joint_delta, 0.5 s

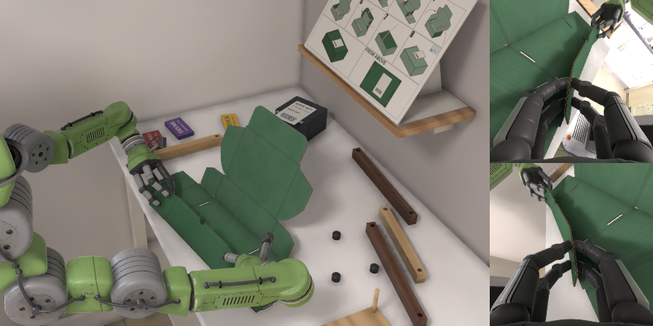R joints 19 11 53 17 101 -127 64, 547 -146 43, -1 85 -52, 80 -30 -51, 0, tips 19 -5 145, 18 7 146, -18 7 147, -18 -5 146. L joints 21 8 55 19 101 -128 66, 542 159 43, 2 -85 -53, -79 -34 51, 0, tips 18 5 144, 18 -7 145, -18 -7 147, -18 5 147. Torso joints 728. Base. Camera -37 -1046 1125, 46 66 -59, 82 -57 0

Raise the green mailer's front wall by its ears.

R462545511481407488789500t500528481i500458468m500459466r500540467 L464549541421397509756500t500473482i500541468m500542467r500459466 T497 B500500500
